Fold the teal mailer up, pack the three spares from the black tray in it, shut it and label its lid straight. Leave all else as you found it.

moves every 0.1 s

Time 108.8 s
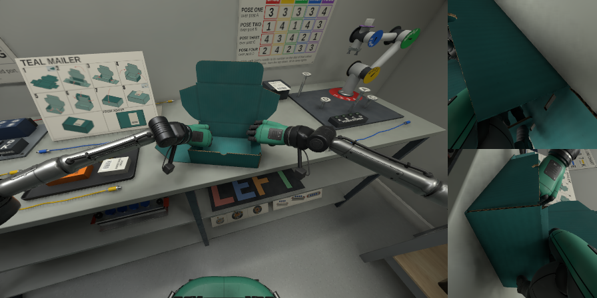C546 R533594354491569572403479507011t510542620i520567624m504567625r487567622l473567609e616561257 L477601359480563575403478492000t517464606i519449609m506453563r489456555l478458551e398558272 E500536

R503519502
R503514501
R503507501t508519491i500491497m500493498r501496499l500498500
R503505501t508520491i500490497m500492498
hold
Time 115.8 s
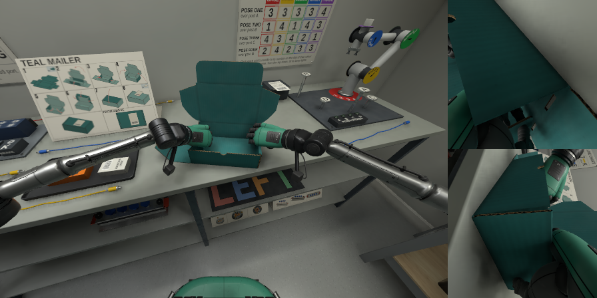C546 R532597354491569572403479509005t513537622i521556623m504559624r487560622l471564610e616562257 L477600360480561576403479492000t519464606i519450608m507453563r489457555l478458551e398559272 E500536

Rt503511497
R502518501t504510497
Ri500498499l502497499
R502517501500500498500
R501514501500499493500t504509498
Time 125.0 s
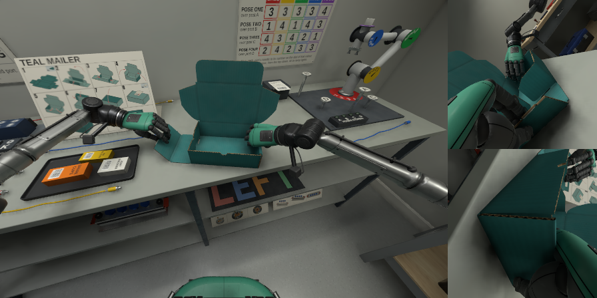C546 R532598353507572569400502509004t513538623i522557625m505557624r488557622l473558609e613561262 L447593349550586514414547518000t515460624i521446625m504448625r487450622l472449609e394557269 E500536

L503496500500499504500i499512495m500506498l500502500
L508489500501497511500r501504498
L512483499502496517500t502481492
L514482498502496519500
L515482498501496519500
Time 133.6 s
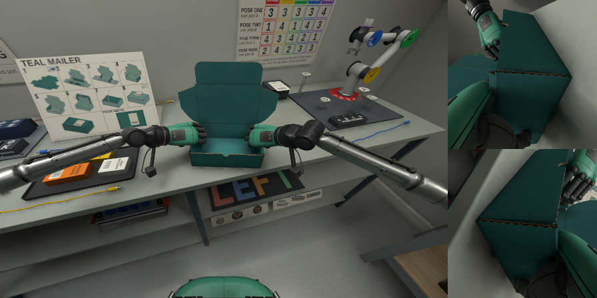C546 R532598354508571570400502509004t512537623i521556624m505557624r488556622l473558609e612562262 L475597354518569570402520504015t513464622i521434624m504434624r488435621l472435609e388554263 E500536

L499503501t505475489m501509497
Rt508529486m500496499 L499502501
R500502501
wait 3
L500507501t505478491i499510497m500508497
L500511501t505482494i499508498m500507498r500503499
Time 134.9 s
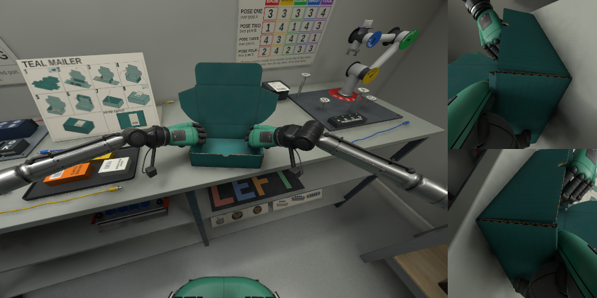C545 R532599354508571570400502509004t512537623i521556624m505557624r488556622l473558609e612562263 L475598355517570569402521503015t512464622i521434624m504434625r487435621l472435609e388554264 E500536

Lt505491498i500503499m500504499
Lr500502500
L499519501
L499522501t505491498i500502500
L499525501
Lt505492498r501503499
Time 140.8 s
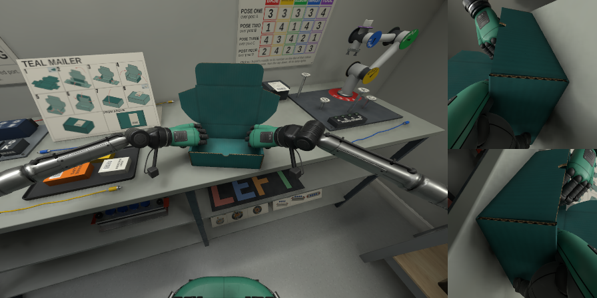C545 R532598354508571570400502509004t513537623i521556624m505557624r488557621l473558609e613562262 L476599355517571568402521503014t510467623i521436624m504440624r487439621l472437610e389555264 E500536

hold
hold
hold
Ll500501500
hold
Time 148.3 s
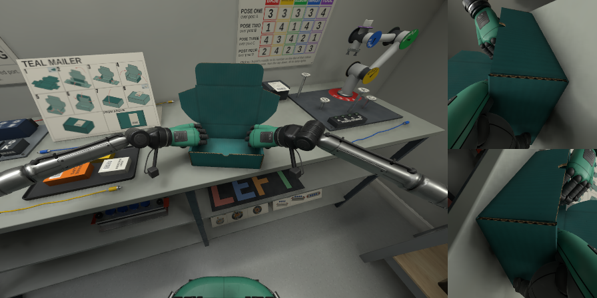C545 R532598354508571570400502510004t512538623i521556625m505557624r488557621l473558609e613562262 L476599355517571568402521503014t510467623i521436624m504440624r487440621l472437610e389555264 E500536

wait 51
Rt505531485m500496499r500498499
hold
hold
hold
hold
hold
hold
Rt505527487i500491496m500496498r500499500 Ll500499500
Rt502512496i500496499m500498500 Lt506494499i500499501m500498501r500498500l500498500
Rt500499500i499500500m500501500r500501500 Lt506502500i500496501m500493501r500493500l500494500
Rt500499500i500501500l500501500 Lt505509501i500493501m500490501r500490500l500491500
Rt500499500i500502500m500502500r500502500l500503500 Lt504509501r500491500l500492500
Rt500499499i500503500m500503500r500503500l500503500 Lt502508500
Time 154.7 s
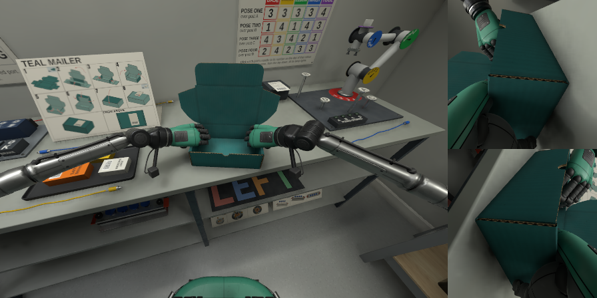C545 R532598353508571570400502509010t512534623i521558625m505559625r488559621l473559609e613562262 L477599354519571567402522504031t515476624i521429625m504430625r487429621l472427610e389555264 E500536

Rt500497499i500505500m500505500r500505500l500506500 Lt501504500m500498500
Rt502490500i500511500m500510500r500509500l499511500 Lt500501500
Rt503487501i500511501m500510501r500510500l500510501
Rt502492502l500508500 Lt500499500
Rt501497501r500504500l500504500
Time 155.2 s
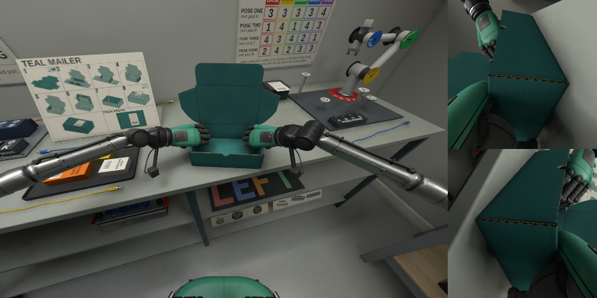C545 R532598354507571570400502509034t514522624i521571626m505570625r488571621l473572609e613562262 L477599354519572567402522504034t515478624i521429625m504428625r487428621l472427610e389556264 E500536

hold
R500501502m499501500 L499516501
R499489500 L500504498
R498472497 L501488495504500501500
R498459491497500501500 L501471492502500503500
R500455484493500503500i500501500l500501500 L499457490499499506500
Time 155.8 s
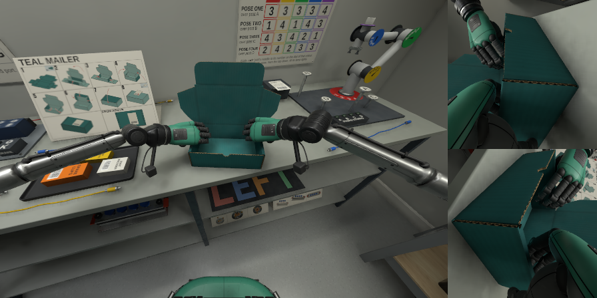C546 R531589351507572569400501509034t514522624i521571626m504571625r488572621l472573609e614558261 L478594351518572567402520505034t515478624i521429625m504428625r487428621l472427610e388552262 E500536

R503459482488501505500 L497456488494499510500e496473504
R507467484485502507500 L495460488491498512500t500502500i500498500m500498500r500498500l500497500
R510478491483504508500 L485468489488495509500t500508500i500492500m500492500r500492500l500492500
R512486496483506508500 L475478489485492504500t500513500i500487500m500487500r500487500l500487500
R512491498484508509500 L467486489485490499500t500516500i500484500m500484500r500485500l500486499
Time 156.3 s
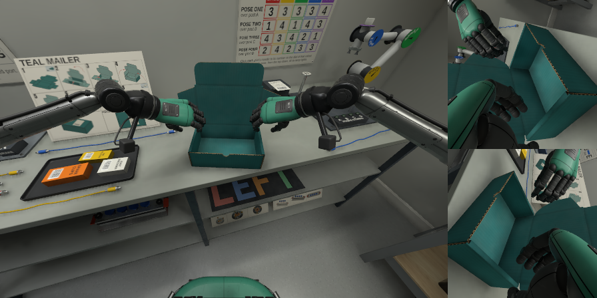C546 R535574344501588548401493515035t514522624i521572626m504571625r488572621l472574609e616552262 L471575345502584554400505496049t515485624i521421625m504420625r487420622l472417610e385541262 E500536

R513491499484509509500 L463491489486489496500t500517500i500483500m500484500r500484500l500486497
R514493500484508509500 L460493488486489495500t500518500i500483500m500483500r500486500l500487495
R514494501485508508500 L457496488485489495500t500514499m500486500r500488500
R514495501485508508500 L453499487485492497500t500508499r500492500l500493496
R514494501485508509500 L450502486486496498500i500497499r500494500l500496498
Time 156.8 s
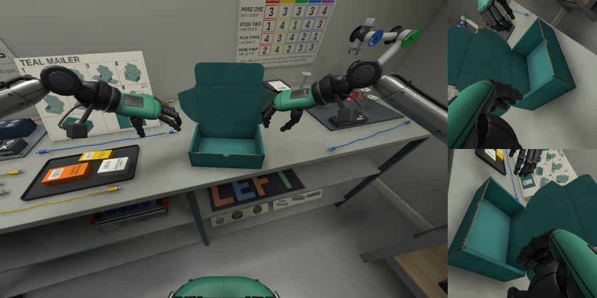C546 R542570343492597523407484532035t514522624i521572626m504571625r488572621l472574609e617551262 L449573338501595532403509476096t515509624i521398625m504397626r487398622l473400605e379538251 E500536

R514494501484508509500 L450505485487499500500
R514495500484508508500e501495501 L450508484488502501500i500498500
R514495500485509508500 L450509484488504501500
R515495501485509508500 L449510484488504501500
R514495501485508509500 L449511484489504502500
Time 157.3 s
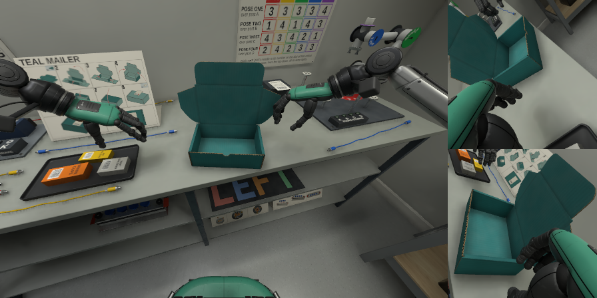C546 R549567342478598498416482551035t514522624i521572626m504571625r488572621l472574609e617549262 L423576328501599511403504477096t515510624i521396625m504396626r487395622l472397603e376537242 E500536

R514495501485508509500 L451510485489504502500
R513496502485509509500 L466507490492503501500
R513496503486509509500 L486504496
R512496504487509510500
R512496504487509511500 L501500500
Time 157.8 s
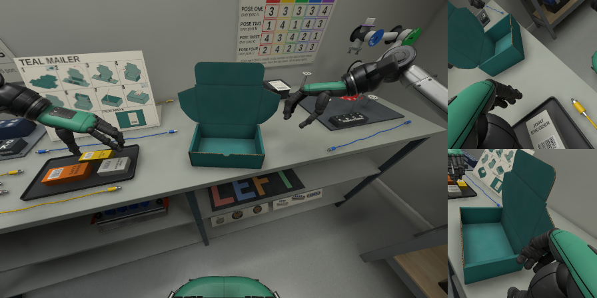C546 R555564343460589478428484567035t514522624i521572626m504571625r488572621l472574609e617549262 L409579323501600500402501481096t515510624i521396625m504396626r487395622l472397603e375537240 E500536

R511496505488510511500
R510496506489510511500
R509496507490511512500
R509497508490511512500
R508497509491511512500
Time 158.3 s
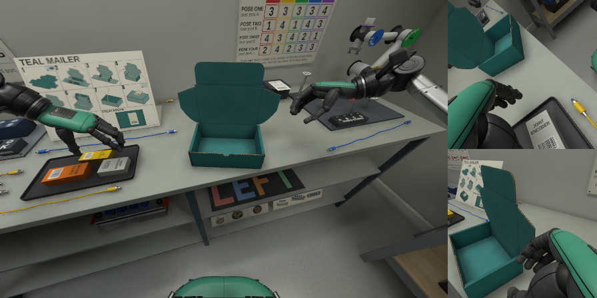C546 R559562346438573471445486582035t514522624i521572626m504571625r488572621l472574609e617551260 L409579323500600500402500481096t515510624i521396625m504396626r487395622l472397603e375537240 E500536

R507497510492512513500
R506497511492512513500
R505497511493512513500
R504497511493513513500
R505498512493513513500e504501491
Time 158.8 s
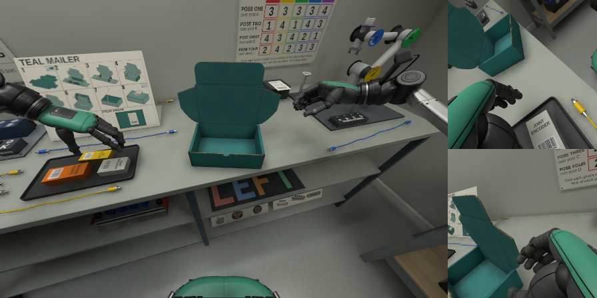C546 R561559352417552478468488594035t514522624i521572626m504571625r488572621l472574609e618554258 L409579323500600500402500481096t515510624i521396625m504396626r487395622l472397603e375537240 E500536

R504497512494513513500e503501493
R504497512494513513500
R503498511494513513500
R503498511494513513500
R503497511494512513500
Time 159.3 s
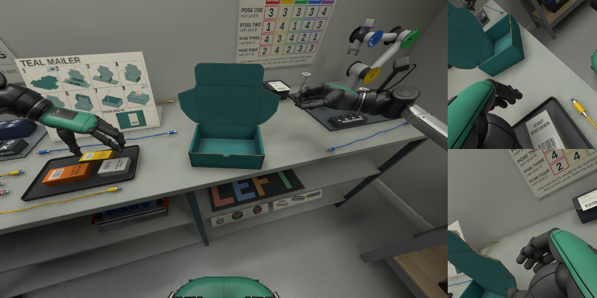C546 R563558359405529494492494600035t514522624i521572626m504571625r488572621l472574609e619556254 L409579324500600500402500481096t515510624i521396625m504396626r487395622l472397603e375537241 E500536

R503497511494512513500
R502498507495509509500
R501499503
hold
L500500500
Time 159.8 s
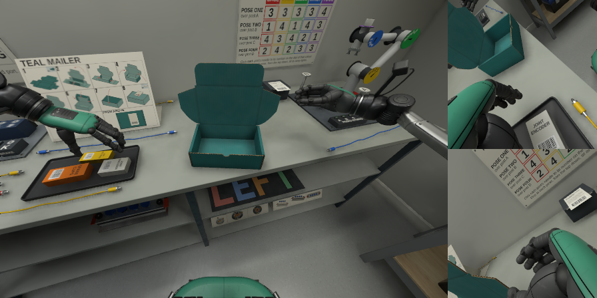C546 R564556362402517504505501600035t514522624i521572626m504571625r488572621l472574609e620557252 L409579324500600500402500481096t515510624i521396625m504396626r487395622l472397603e375537241 E500536

hold
hold
hold
R499499499
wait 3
L501516502
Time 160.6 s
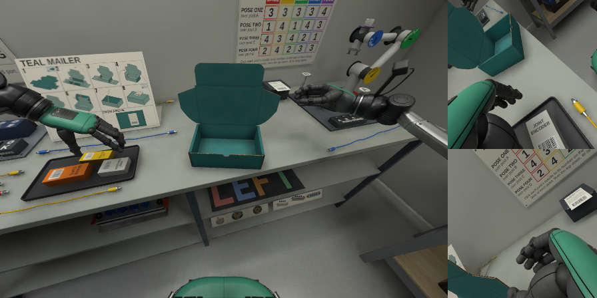C546 R563556362402517504505501600035t514522624i521572626m504571625r488572621l472574609e620557252 L409580324500600500402500481096t515510624i521396625m504396626r487395622l472397603e375537241 E500536

L501531503
L501537503
L500531502500500501500
L500526501
L501520500
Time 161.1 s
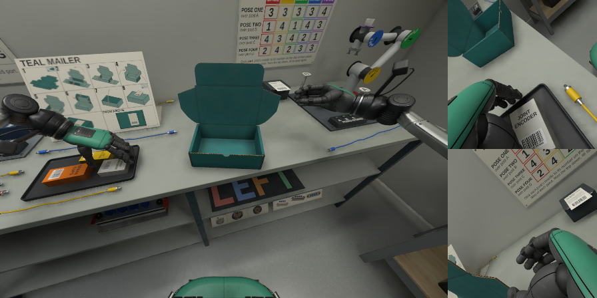C546 R563556362402517504505501600035t514522624i521572626m504571625r488572621l472574609e620557252 L410596325499600500402499481096t515510624i521396625m504396626r487395622l472397603e376540242 E500536

L501512499e500499501
hold
hold
Lt500495501i500503501m500503500r500502500l500502501
Lt500493501i500505501m500505500r500504500l500504502
Lm500506500r500504500l500503501
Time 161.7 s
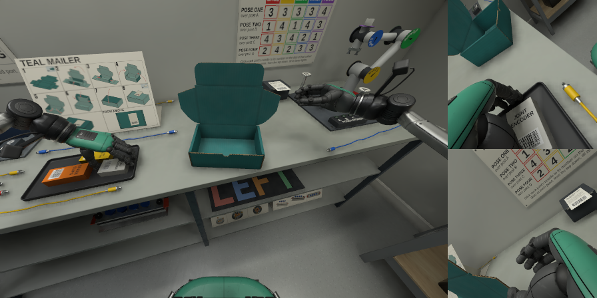C546 R563556362402517504505501600035t514522624i521572626m504571625r488572621l472574609e620557252 L410598325500600500402500481093t515506625i521399626m504396625r487397622l473399604e376540242 E500536

Lt500496500i500504500m500506501r500504500
Lt500496500i500503500m500507501r500505500l499499500
Li500503500m500506501l500503502
L500499500t500496500i500503500m500505500r500505500l500505503
Lt500502500m500505500r500505500l500502501
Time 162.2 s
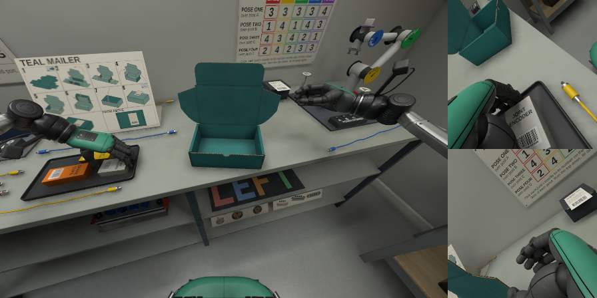C546 R563556362402517504505501600035t514522624i521572626m504571625r488572621l472574609e620557252 L410598325500600500402499481080t515500625i521405626m504405626r487404622l472403606e376540242 E500536

Li500503500m500505500r500505500l500503501
Lm500499500r500505500l500503501
Li500503500r500505500l500502501
Lr501500500l500504502
Li500502500r500499500l500510502
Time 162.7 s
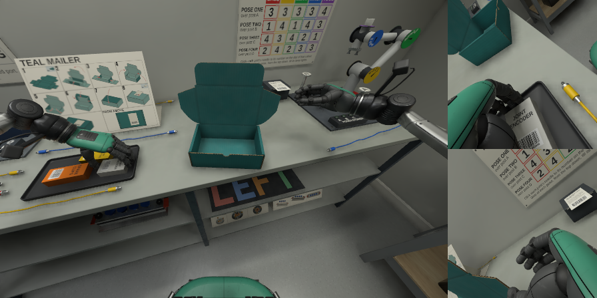C546 R563556362402517504505501600035t514522624i521572626m504571625r488572621l472574609e620557252 L410598325499600500402499481081t515503625i521409626m504406625r487410622l472407608e376540242 E500536

Li500502500l500503501
Li500503500l500504500
Lt500497501i500499500m500501500l500498500
Lt500490501i500502500m500503500r500501500l500497500
Lt500483501i500506500m500504500r500502500
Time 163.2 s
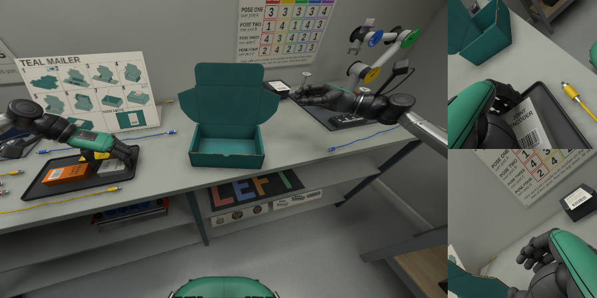C546 R563556362402517504505501600035t514522624i521572626m504571625r488572621l472574609e620557252 L410598325499600500402499481077t515501625i521409626m504408625r487409622l472411609e376540242 E500536

L501496500t500483501i500509500m500504500
L504479500500501500500i500511500m500504499r500504500l499500500
L511462499500502500500t500485500
L526462498500505500500m500504500l500499500
L541473497500508500500
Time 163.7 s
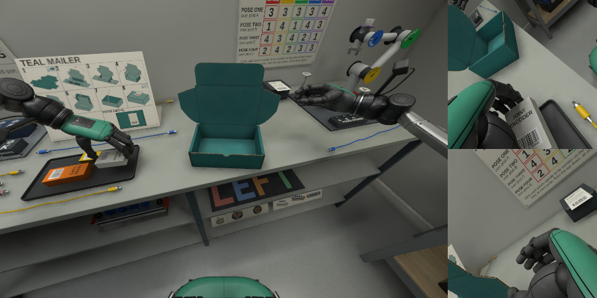C546 R563556362402517504505501600035t514522624i521572626m504571625r488572621l472574609e620557252 L417585325499600500401499486075t516500625i521410625m504409625r487410622l473412610e376538243 E500536

L550482497500509500500m500503500
L552484498500509500500
L552487499500509499500e509500523
L553489501500508499500e512499527
L553491504500506500500e515501530
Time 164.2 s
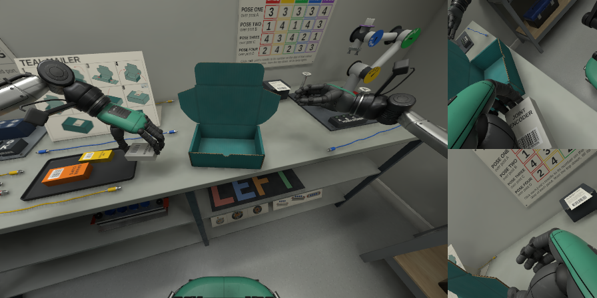C546 R563556362402517504505501600035t514522624i521572626m504571625r488572621l472574609e620557252 L445579324499600500400499501075t516500625i521410625m504409625r487410622l473411609e380539254 E500536

L553492507500504500500e518502532
L552495510500503499500e521502533
L552497512500502499500t499484501
L552499514
L552499515
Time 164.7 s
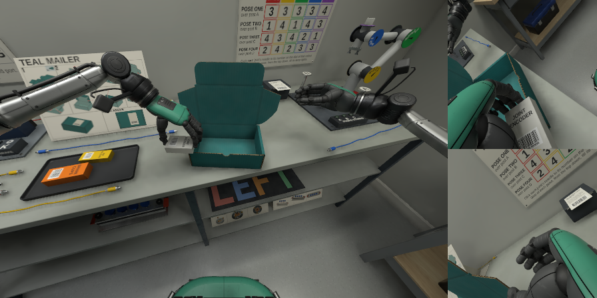C546 R563556362402517504505501600035t514522624i521572626m504571625r488572621l472574609e620557252 L472577330499600499400499505075t515500625i521410625m504409625r487410622l473411609e392540272 E500536

L551500516
L551500517e536498529
L551500517e538496527
L547500515e537496523
L530500509
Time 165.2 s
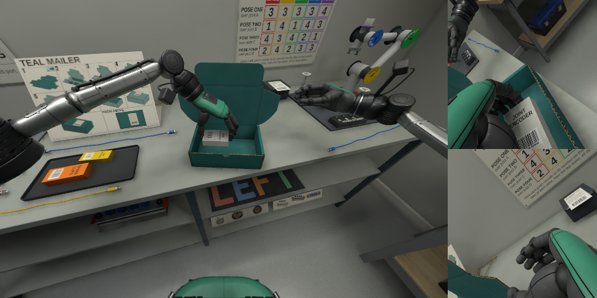C546 R563556362402517504505501600035t514522624i521572626m504571625r488572621l472574609e620557252 L497577339499600499400499505075t515500625i521410625m504409625r487410622l473411609e411540286 E500536

L511499504
hold
hold
hold
hold
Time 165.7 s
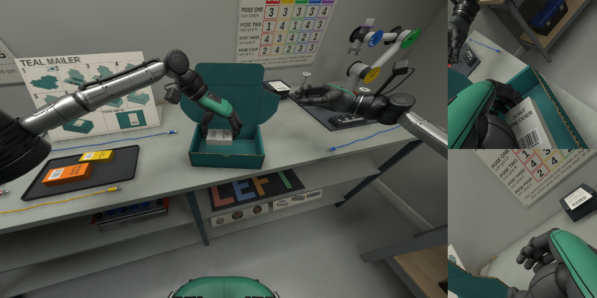C546 R563556362402517504505501600035t514522624i521572626m504571625r488572621l472574609e620557252 L498577339500600500400500505075t515500625i521410625m504409625r487410622l473411609e414540288 E500536

L500517500
L500533500
L500542499500501500500
L500538500
L500531499
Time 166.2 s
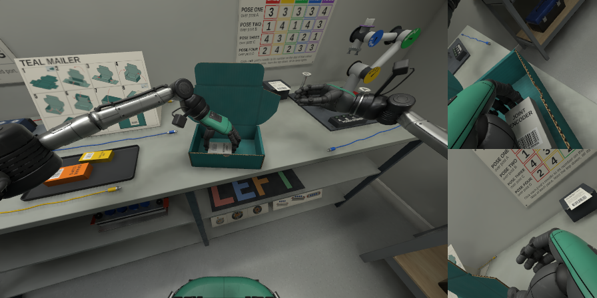C546 R563556362402517504505501600035t514522624i521572626m504571625r488572621l472574609e620557252 L498594339500600500400500506075t515500625i521410625m504409625r487410622l473411609e414547287 E500536

L500521500t499488500i500508500m500502500e500506499
L500510499t500496500i500503500m500501500r500501500
L500502500t500501500i500499500m500499500r500499500
Li500498500m500498500r500498500l500499500
Lt500501500i500498500m500498500r500498500l500498499
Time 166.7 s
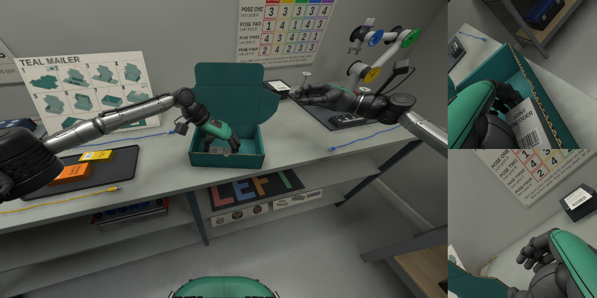C546 R563556362402517504505501600035t514522624i521572626m504571625r488572621l472574609e620557252 L498598339500600500400500506079t515502624i521408625m504408625r487408622l473410609e414548287 E500536

Lt500502500i500498500m500497500r500497500l500497499
Lt500504500i500496500m500496500r500496500l500495498
Li500494500m500494500r500495500l499493497
Lt500501500m500496500r500495500l499493497
Lt500499500
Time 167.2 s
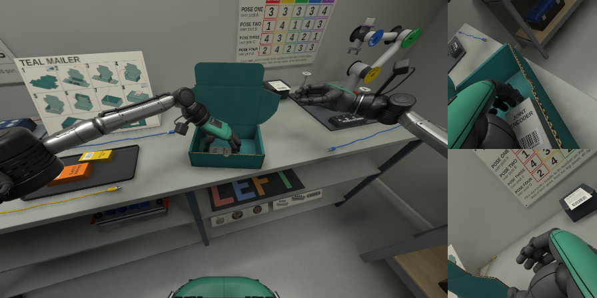C546 R563556362402517504505501600035t514522624i521572626m504571625r488572621l472574609e620557252 L498598339500600500400500506089t515506624i521402625m504401625r487401622l473406607e414548287 E500536

L500496500l499494497
L500478500
L499458499t500498500i500503500m500503500r500503500l500503501
L493448499t500492500i500509500m500509500r500508500l500505502
L485452498t500488500i500512500m500512500r500512500l499506502e490479497
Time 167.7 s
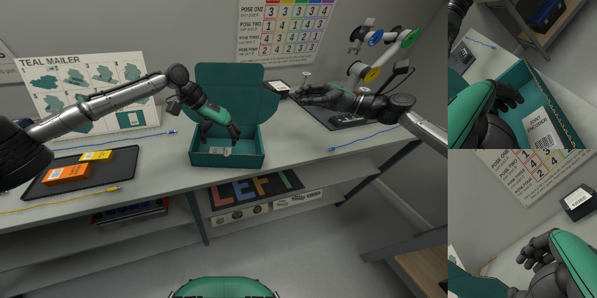C546 R563556362402517504505501600035t514522624i521572626m504571625r488572621l472574609e620557252 L496581339500600500400500506077t515499625i521408625m504408625r487407622l473410609e413543287 E500536

L470469497t500489500i500510500m500510500r500511500l499504501e480486490
L455487495t500497500i500502500m500501500e471494483
L446498494i500501500m500501500r500501500l499497499e467501478
L445498495t500499500i500501500m500501500r500501500l499497498e469501476
L445499495500499500500t500491500i500506500m500504500e471500475
